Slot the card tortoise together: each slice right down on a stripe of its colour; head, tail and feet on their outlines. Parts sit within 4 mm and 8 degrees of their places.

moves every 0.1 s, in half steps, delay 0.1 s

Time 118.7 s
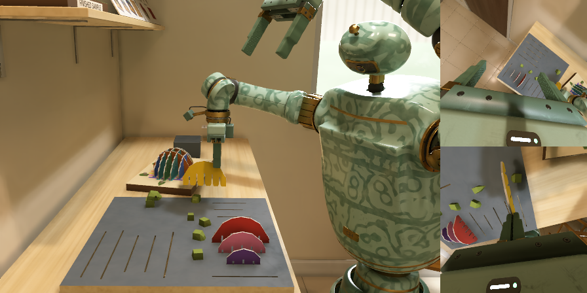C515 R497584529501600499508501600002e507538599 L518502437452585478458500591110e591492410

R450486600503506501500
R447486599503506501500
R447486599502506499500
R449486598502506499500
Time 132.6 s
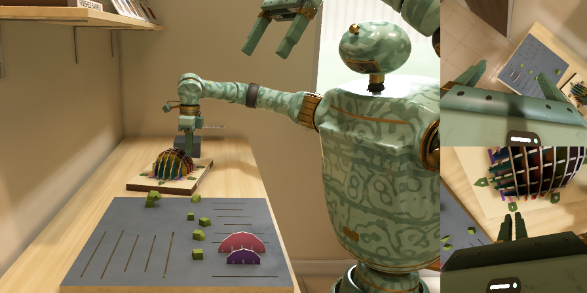C515 R476590578499600502517498599008e531546626 L518502438452585477458500591110e591492410

R540508402499494498500
R540506402497494499500
R538506401497496499500e456482460
R538506401498496501500
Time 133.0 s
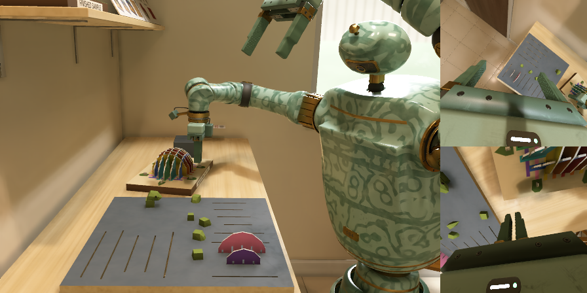C515 R484592557500600502513498599008e524544620 L518502438452585477458500591110e591492410

R538506401498496501500
R540506402499496498500
R539506403499496498500
R538506401497494499500
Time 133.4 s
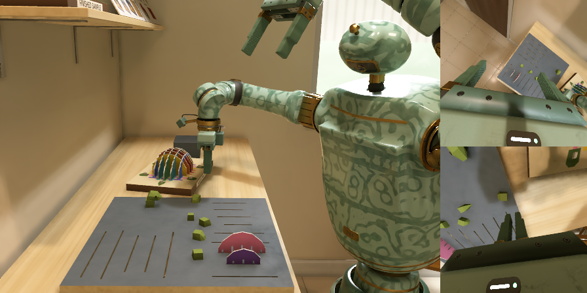C515 R493593536500600502510498599008e513541607 L518502438452585477458500591110e591492410

R538506401
R538506401498496501500e459492409
R538506401498496501500
R537506399498496501500
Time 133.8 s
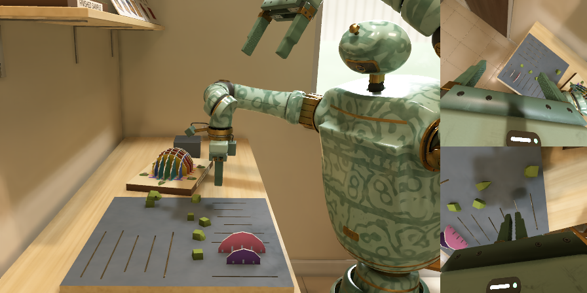C515 R501595514499600501507499600008e503540589 L518502438452585477458500591110e591492410

R538506401499494498500
R538506401
R538506401498496501500
R538506401498496501500
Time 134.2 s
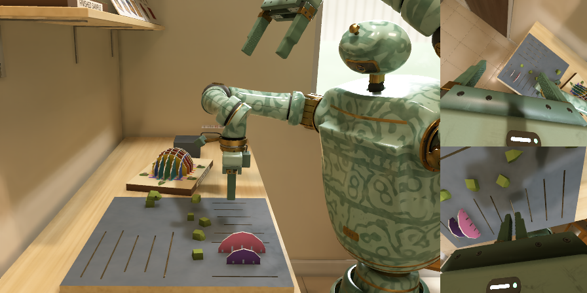C515 R510596493500600502504498600008e497540567 L518502438452585477458500591110e591492410

R538506401497496499500
R538508401497496499500
R536506406498496501500
R532506414498496501500
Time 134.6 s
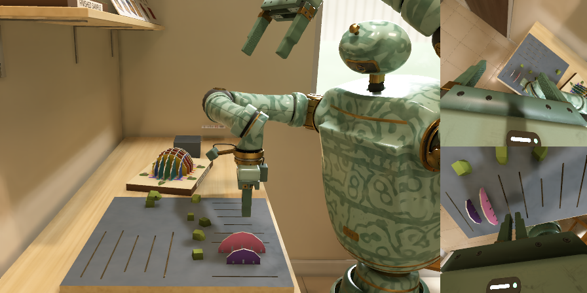C515 R518598472501600501500499600008e499541545 L518502437452585477458500591110e591492410

R524508432
R516508455498498501500
R508506477
hold
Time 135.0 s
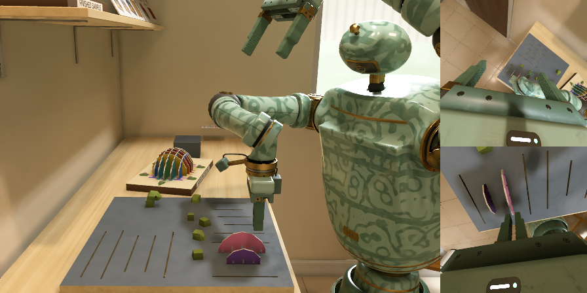C515 R523599459500600501498499600008e503542530 L518502437452585477458500591110e591492410

hold
hold
hold
R500510500500500500508
R500522500
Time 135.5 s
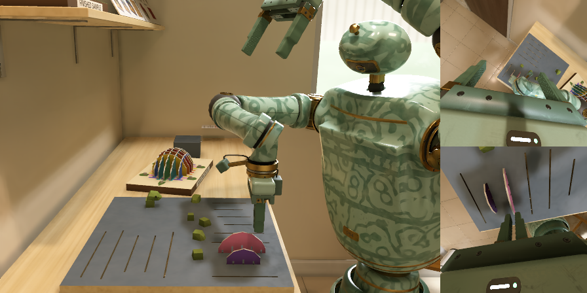C515 R523600459500600501498499600008e504543529 L518502437452585477458500591110e591492410

R500528500498500501500
R501526502
R501514502
hold
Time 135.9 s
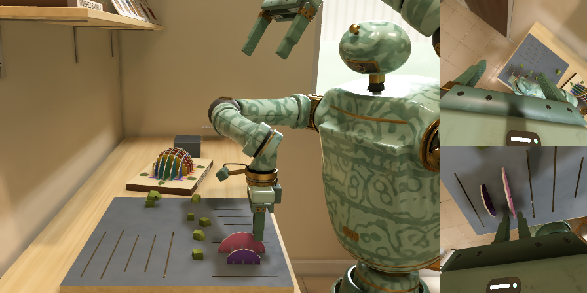C515 R523605459500600500498500600016e503546529 L518502437452585478458500591110e591492410

hold
hold
R502500499500500500484
hold
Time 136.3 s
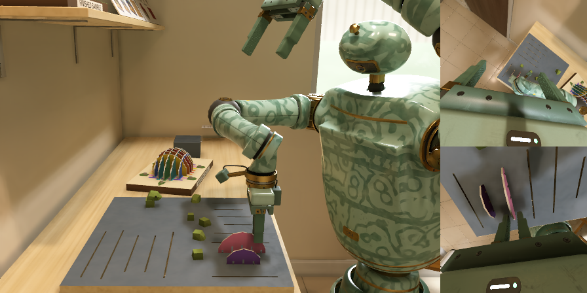C515 R523606459500600500498500600016e503546529 L518502437452585477458500591110e591492410

hold
hold
R501490502
R501474502
R493460516
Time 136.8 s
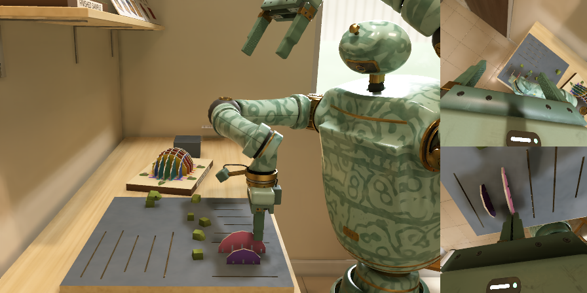C515 R523604459500600500498500600002e503546529 L518502437452585478458500591110e591492410

R481456544
R469462568500502500500
R461472587502504499500
R458480594502506499500
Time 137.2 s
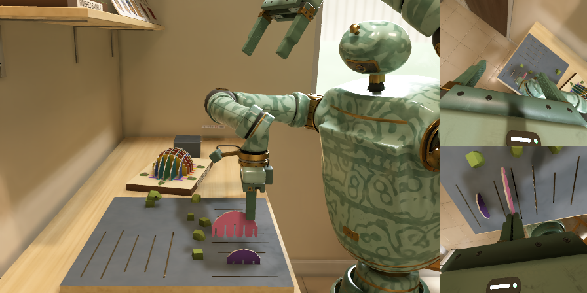C515 R518596469500600499499501600002e500541538 L518502438452585478458500591110e591492410

R457484597
R457484597502504499500
R457482597502506499500
R457482597502506499500
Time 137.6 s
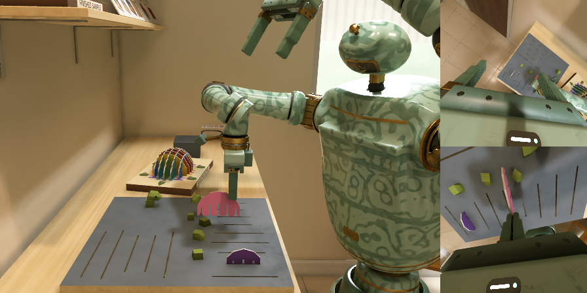C515 R508592490500600500503500600002e497538560 L518502437452585478458500591110e591492410

R457484597502504499500
R457484597503504501500
R456484595501506502500
R456484595500506500500
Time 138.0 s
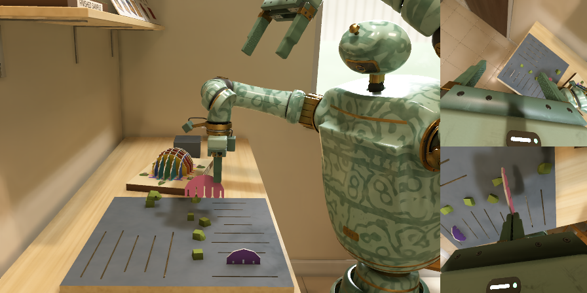C515 R498589511500600500507500600002e500536581 L518502438452585478458500591110e591492410

R457484597502504499500
R455484598502504499500
R456482595503506501500
R457484597503506501500
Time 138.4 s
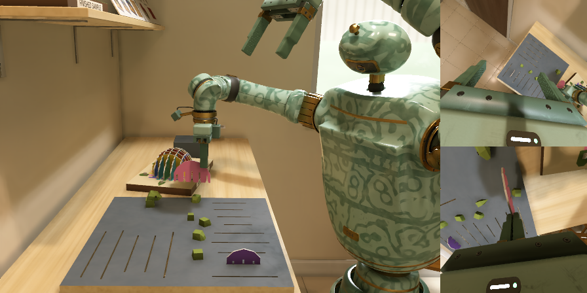C515 R488585531500600500511500599002e508536600 L518502438452585478458500591110e591492410

R454484596
R454484596500504500500
R455484598500506500500
R457484597503506501500
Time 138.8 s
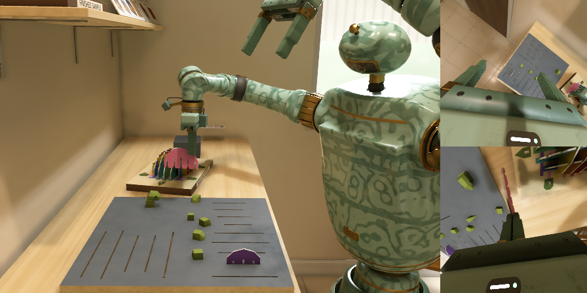C515 R478582552500600500514500599002e517538612 L518502438452585478458500591110e591492410

R456482595503506501500
R456484593
R458490590502504499500
R465498574
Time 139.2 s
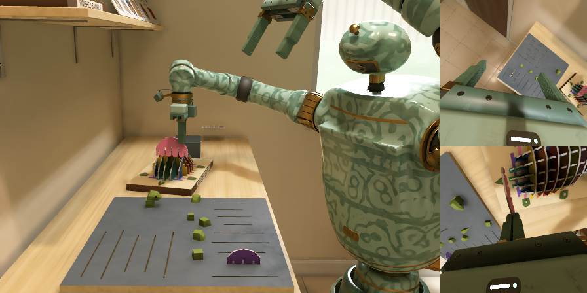C515 R468578572500600500518500598002e523539618 L518502438452585478458500591110e591492410

R476512548503502501500
R487516527
hold
hold
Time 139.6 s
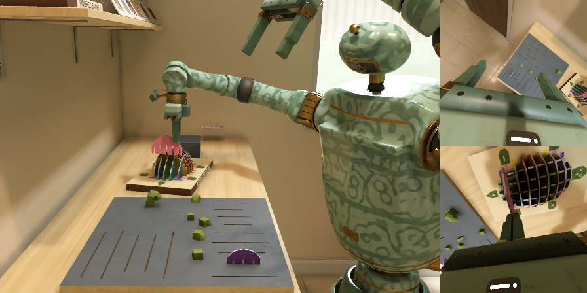C515 R464581582500600501519499598002e524540620 L518502438452585478458500591110e591492410

hold
R504510499
R504522500499500503500
R503530501
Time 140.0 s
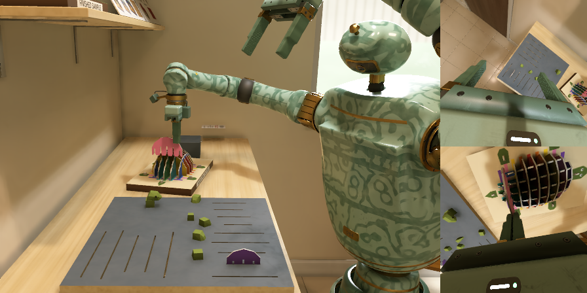C515 R464582582500600501519499598002e525541620 L518502438452585477458500591110e591492410

R503534501
R503536501
R502536499
R500536500
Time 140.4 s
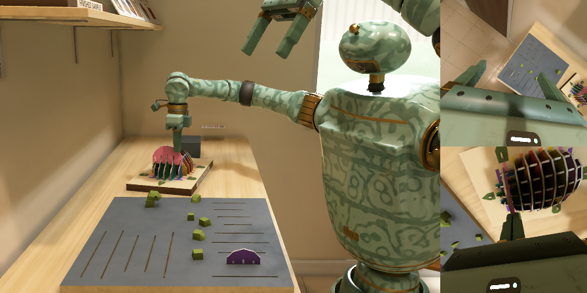C515 R465590582499600501519500598002e526543621 L518502438452585477458500591110e591492410

R500536500
R501532502
R503526501
R502514499
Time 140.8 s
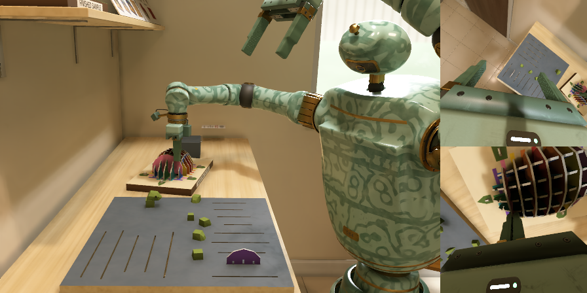C515 R465598582499600501519500598002e526545622 L518502438452585477458500591110e591492410

hold
hold
R501498502500500500510
R501498502500500500507
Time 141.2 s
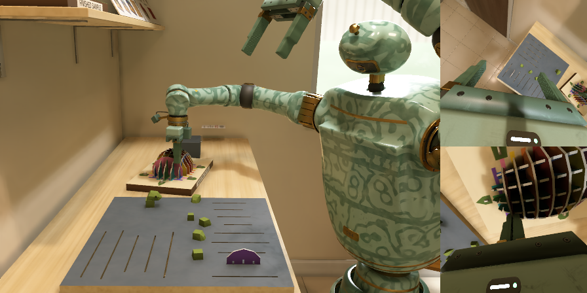C515 R465599582499600500519500598002e526546622 L518502438452585477458500591110e591492410

hold
hold
R502496499
R502480499
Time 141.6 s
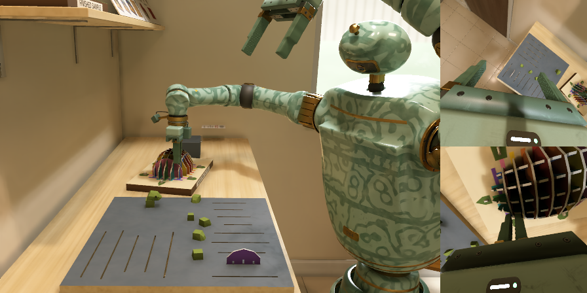C515 R465599582499600500519500598008e526546622 L518502438452585477458500591110e591492410

R505466491
R517468461
R530478430500498500500e485484489
R539492409502496499500e480482482
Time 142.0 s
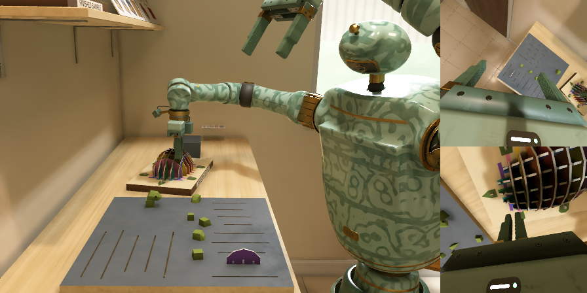C515 R467593576499600500519500598008e526544621 L518502438452585477458500591110e591492410

R544502400500496500500
R546506400500494500500
R545506398499494498500
R545506398
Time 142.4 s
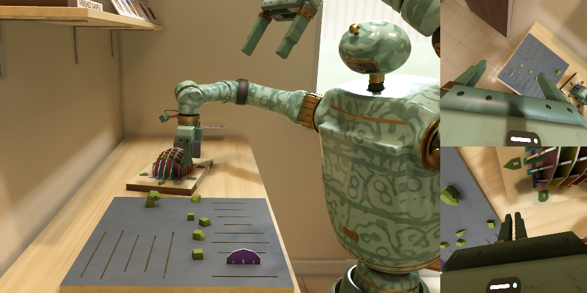C515 R477594555499600501515499599008e520541616 L518502438452585477458500591110e591492410

R543506399497496499500
R543508399498494501500
R544508396498494501500e455492432
R544506396499496498500e457492425
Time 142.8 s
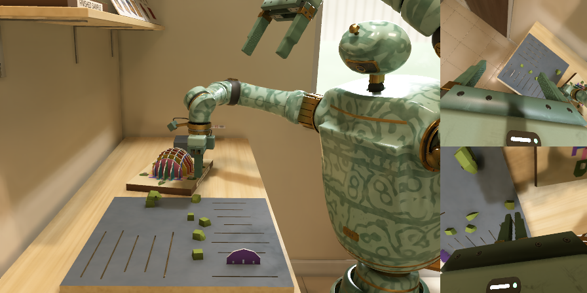C515 R486595533499600501512499599008e510540604 L518502438452585477458500591110e591492410

R544506396499496498500e459496415
R544506396497494499500e464498411
R545506398
R543506399497496499500
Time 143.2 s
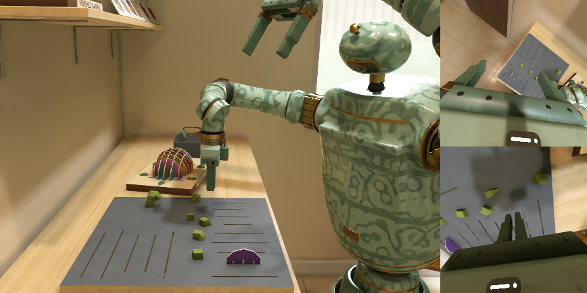C515 R496597510499600501508499600008e501538585 L518502438452585477458500591110e591492410

R543506397498494501500
R543506397500494500500
R544506396499496498500
R544508396497496499500
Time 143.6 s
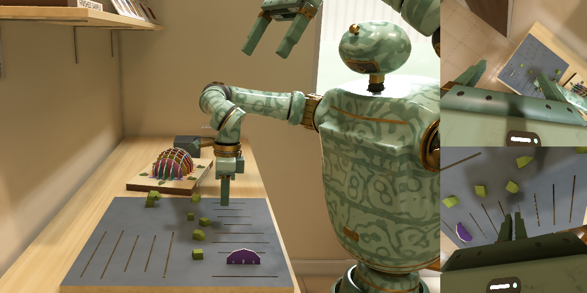C515 R506598488500600501504499600008e497539563 L518502438452585477458500591110e591492410

R543508397498494501500
R544506396498494501500
R544506396497496499500
R540506402497496499500
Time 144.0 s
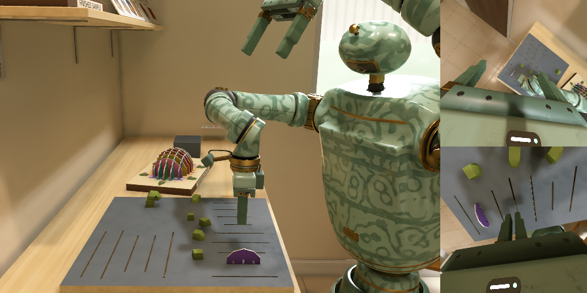C515 R516600466500600501501499600008e500540540 L518502437452585477458500591110e591492410

R537506410498496501500
R530508430
R520510453
R508506477
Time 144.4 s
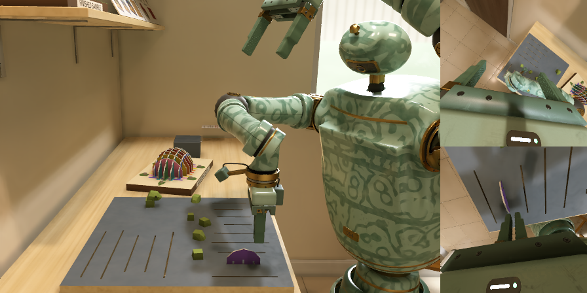C515 R523602449500600501499499600008e508542521 L518502437452585477458500591110e591492410

R503502492
hold
hold
R500506500499498498508
R500516500
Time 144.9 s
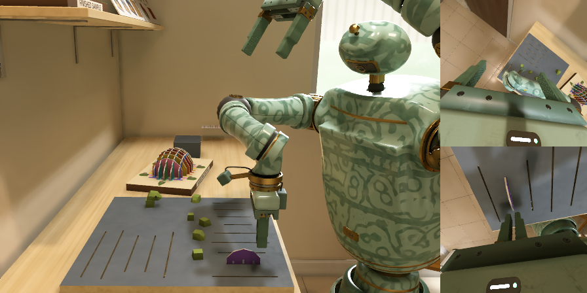C515 R524603447500600500499500600008e509543518 L518502437452585477458500591110e591492410

R501524502
R500528500
R500524500
R501518502
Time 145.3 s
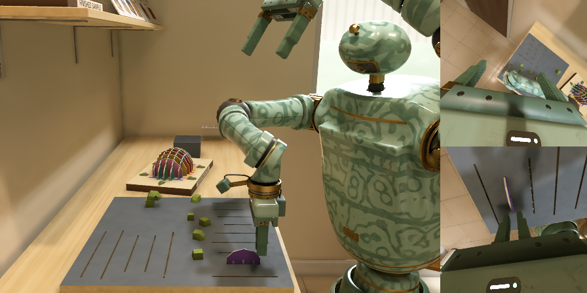C515 R524608447501600500498500600016e509546518 L518502437452585478458500591110e591492410

R501510502
hold
hold
hold
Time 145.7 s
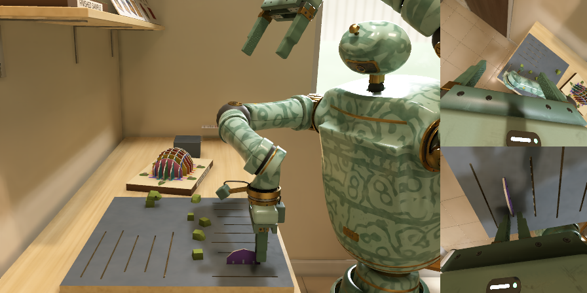C515 R524610447501600500498500600016e509548518 L518502437452585478458500591110e591492410

R500498500500500500485
hold
hold
hold
R503490501
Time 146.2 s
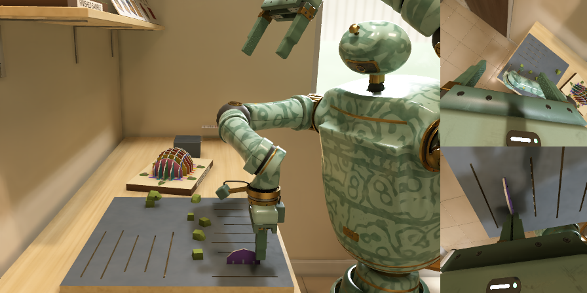C515 R524610447501600500498500600002e509547518 L518502437452585478458500591110e591492410

R501472502
R492460518
R480458547
R467466574500502500500
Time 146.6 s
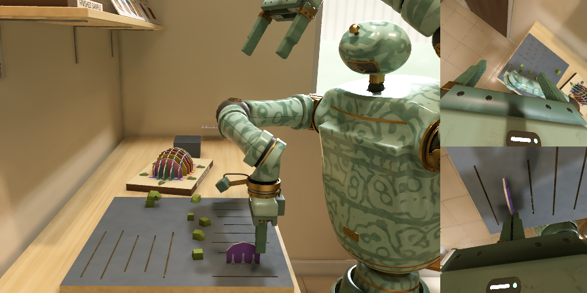C515 R523605448500600500498500600002e508544520 L518502437452585478458500591110e591492410

R459478592500504500500
R458486599500506500500
R456488600502506499500
R454490600
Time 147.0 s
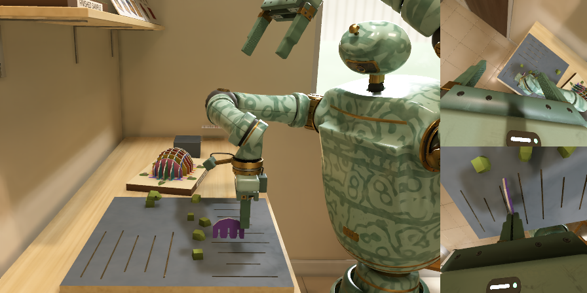C515 R514600466500600499500501600002e500541539 L518502438452585478458500591110e591492410

R455490602502504499500
R457488601502506499500
R456488600502506499500
R456490600502506499500
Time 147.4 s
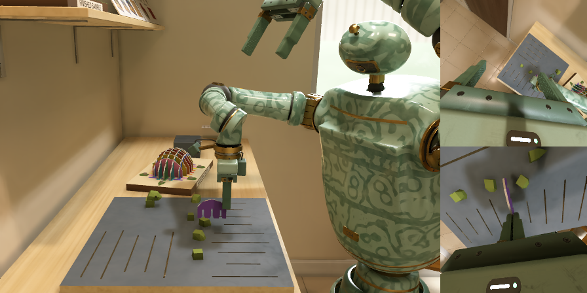C515 R504598488500600499504501600002e497539561 L518502438452585478458500591110e591492410

R455490602
R455488602502504499500
R456488600502506499500
R456490600
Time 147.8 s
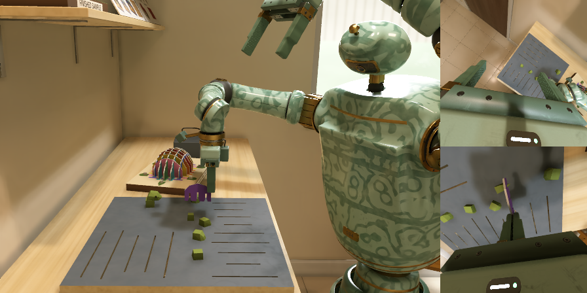C515 R494595509501600499508500600002e501538583 L518502438452585478458500591110e591492410

R456490600501504502500
R453488598501506502500
R454490600502506499500
R456490600502506499500
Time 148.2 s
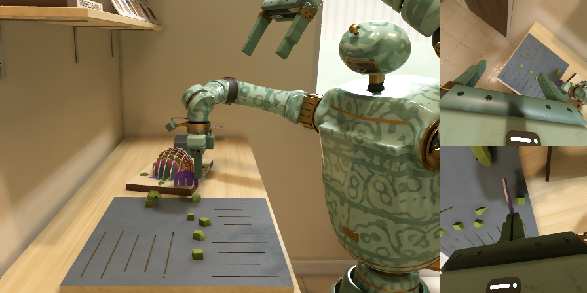C515 R484593531501600499511501599002e508538600 L518502438452585478458500591110e591492410

R454490600
R453488598501504502500
R454488600503506501500
R457490597502506499500
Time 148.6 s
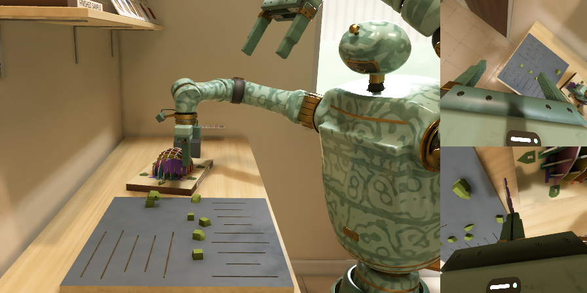C515 R474591552501600499515500599002e516540612 L518502438452585478458500591110e591492410

R457490591
R464492577501504502500
R476500557
R486502534
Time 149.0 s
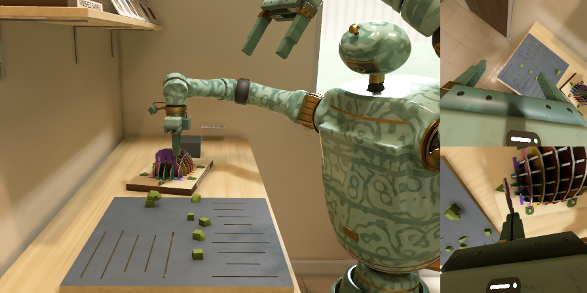C515 R465589572501600499518500598002e521541617 L518502438452585478458500591110e591492410

R493500514502500499500
hold
hold
hold
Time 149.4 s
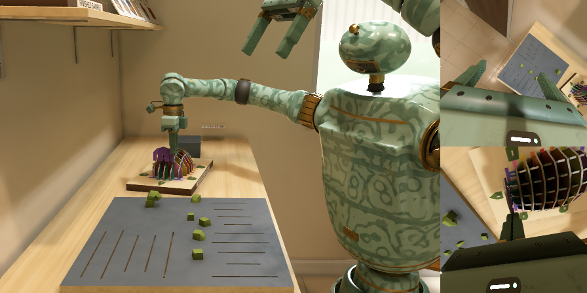C515 R462589576501600500519499598002e522541618 L518502438452585477458500591110e591492410

R506508500
R509520501
R508530503
R503534503
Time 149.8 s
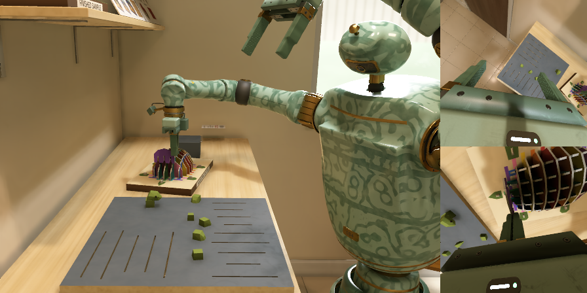C515 R463591576501600500519499598002e522542618 L518502438452585477458500591110e591492410

R502536499
R502536499
R500534500
R501528502
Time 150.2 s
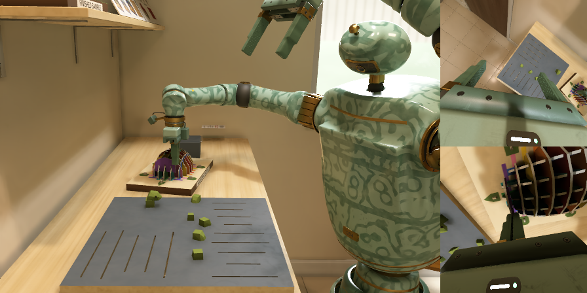C515 R464600576502600500519499598002e523544619 L518502438452585477458500591110e591492410

R501516502
hold
R502498499
hold
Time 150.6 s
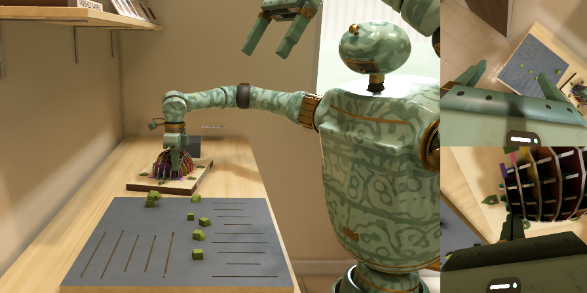C515 R464604576501600500519499598002e523545619 L518502438452585477458500591110e591492410

hold
R500498500500500500510
R500498500500500500507
hold
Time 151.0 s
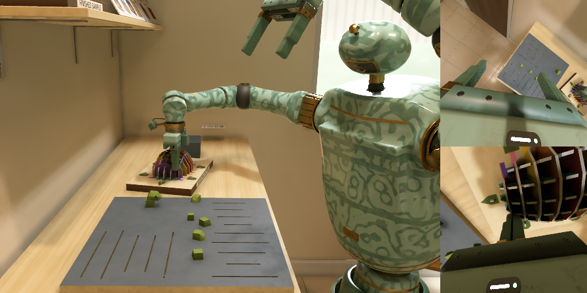C515 R464604576501600500519499598010e523545619 L518502438452585477458500591110e591492410

hold
hold
R502492499
R502482499e500488500
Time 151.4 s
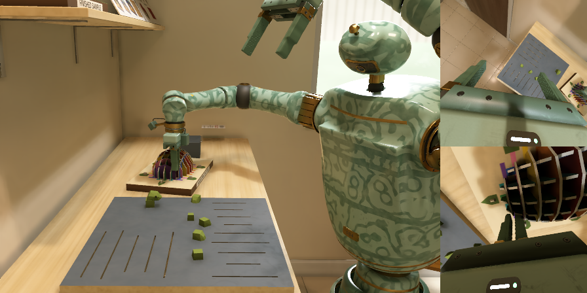C515 R464604576501600500519499598008e523545619 L518502438452585477458500591110e591492410

R501478502
R501478502
R502488499
hold
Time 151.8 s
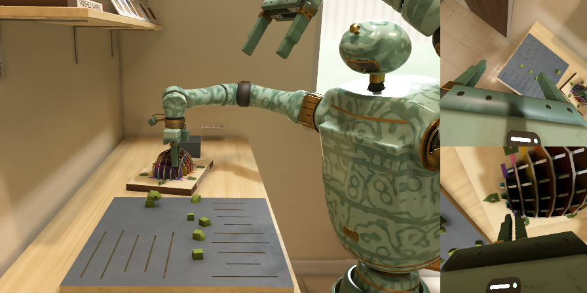C515 R464600576501600500519499598008e523544619 L518502438452585477458500591110e591492410

hold
R501498502
hold
hold
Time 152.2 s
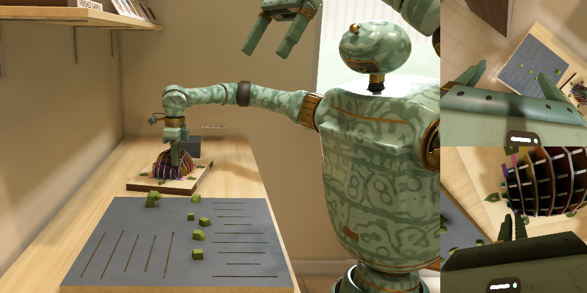C515 R464599576501600500519499598008e523543619 L518502438452585477458500591110e591492410

hold
hold
hold
R500488489500500500533
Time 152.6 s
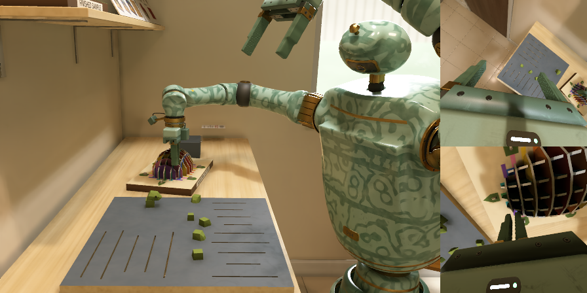C515 R464599576501600500519499598008e523543619 L518502438452585477458500591110e591492410

R497478477500498500500
R492482454500492500500
R486492432500486500500
R483500414501482502500
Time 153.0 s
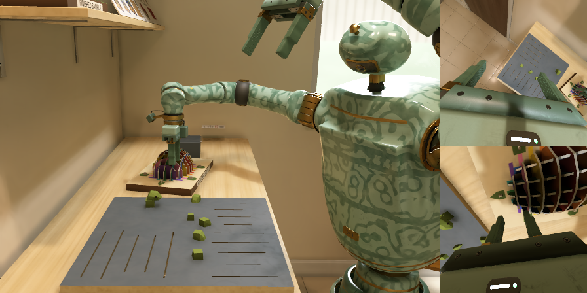C515 R463596571501600500516499599041e520542616 L518501438452585477458500591110e591492410

R480502407501480502500
R482504406498480501500
R482504406498480501500
R482504406499480503500
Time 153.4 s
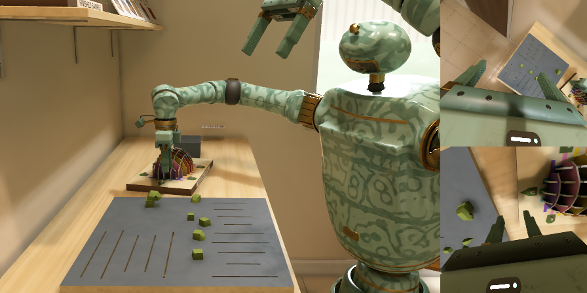C515 R459597551501600501502499600041e510540603 L518502438452585477458500591110e591492410

R482504406499480503500
R484502412499482503500
R486504422499484503500
R488506442498488501500
